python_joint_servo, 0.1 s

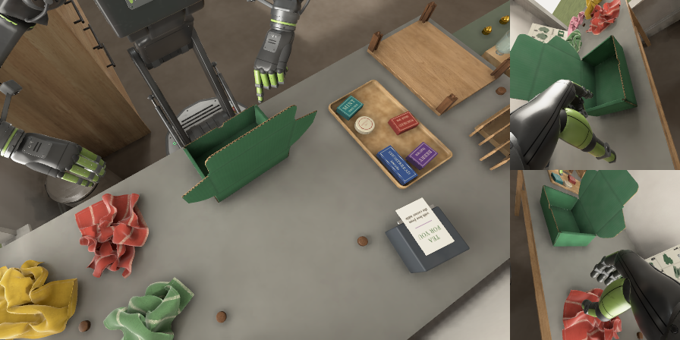R joints -21 58 34 123 91 -78 -32, 334 -358 173, 5 7 -100, 68 73 9, 41, tips 15 19 124, 21 75 125, 4 75 125, -13 76 122, -27 78 109. L joints 35 53 -40 133 63 -73 -9, 367 134 158, 17 8 -98, -38 92 0, 71, tips 15 12 123, 15 -103 125, 6 -44 74, -10 -40 66, -22 -39 60. Torso joints 410. Base. Camera 779 -140 741, -36 16 -92, 53 84 -6
right.servo_j([-0.365, 1.012, 0.589, 2.139, 1.588, -1.354, -0.551])
right.gripper.move(0.041)
right.move_thumb(0.015, 0.019, 0.124)
right.move_index(0.021, 0.075, 0.125)
right.move_middle(0.004, 0.075, 0.125)
right.move_ring(-0.013, 0.076, 0.122)
right.move_little(-0.027, 0.078, 0.109)
left.servo_j([0.617, 0.932, -0.701, 2.327, 1.108, -1.266, -0.149])
left.gripper.move(0.071)
left.move_thumb(0.015, 0.012, 0.123)
left.move_index(0.015, -0.103, 0.125)
left.move_middle(0.006, -0.044, 0.074)
left.move_ring(-0.010, -0.040, 0.066)
left.move_little(-0.022, -0.039, 0.060)
torso.move(0.410)
base.move(0.000, 0.000, 0.000)

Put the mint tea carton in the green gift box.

right.servo_j([-0.359, 1.019, 0.579, 2.140, 1.585, -1.349, -0.544])
right.move_thumb(0.015, 0.018, 0.124)
right.move_middle(0.004, 0.076, 0.125)
right.move_little(-0.028, 0.078, 0.109)
left.servo_j([0.614, 0.936, -0.698, 2.320, 1.114, -1.260, -0.157])
left.gripper.move(0.070)
left.move_index(0.015, -0.105, 0.124)
left.move_little(-0.022, -0.039, 0.061)
base.move(0.029, 0.034, 0.000)
